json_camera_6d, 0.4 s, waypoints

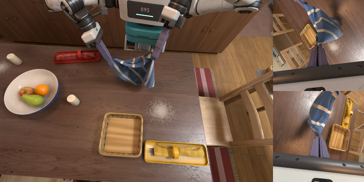R -123 -139 609, 38 65 66, 5 69 -72, 2. L 82 -155 535, -33 77 55, 47 -37 80, 3. Base. Camera 754, 2 -43 -90
{"right": {"position": [-0.123, -0.139, 0.609], "rotation": [0.923, -0.309, -0.230, 0.053, 0.694, -0.718], "gripper": 0.002}, "left": {"position": [0.082, -0.155, 0.535], "rotation": [-0.817, -0.525, 0.238, 0.470, -0.368, 0.802], "gripper": 0.003}, "base": [0.000, 0.000, 0.000]}

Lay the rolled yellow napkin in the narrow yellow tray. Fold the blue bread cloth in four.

{"right": {"position": [-0.136, -0.132, 0.585], "rotation": [0.965, -0.212, -0.157, 0.009, 0.621, -0.784], "gripper": 0.000}, "left": {"position": [0.083, -0.138, 0.538], "rotation": [-0.919, -0.362, 0.158, 0.316, -0.433, 0.845], "gripper": 0.006}, "base": [0.000, 0.000, 0.000]}
